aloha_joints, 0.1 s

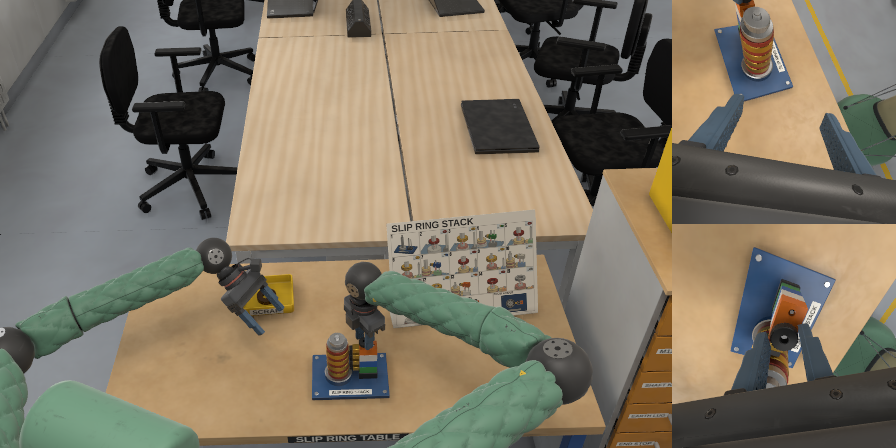R joints 99 64 -110 110 -91 77 105, 713 -397 153, 0 0 -100, -86 -51 1, 30. L joints 76 21 -79 88 114 -72 119, 748 -163 213, -37 -59 -72, -85 53 1, 80. Torso joints 700. Base. Camera -398 -306 1490, 76 -2 -65, -5 -100 -3
[1.326, 0.365, -1.374, 1.542, 1.989, -1.250, 2.081, 0.72, 1.733, 1.120, -1.928, 1.927, -1.587, 1.350, 1.834, 0.27, 0.700, 0.000, 0.000, 0.000]

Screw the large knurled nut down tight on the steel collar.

[1.326, 0.365, -1.374, 1.542, 1.989, -1.250, 2.081, 0.72, 1.737, 1.121, -1.923, 1.930, -1.587, 1.356, 1.836, 0.44, 0.700, 0.000, 0.000, 0.000]
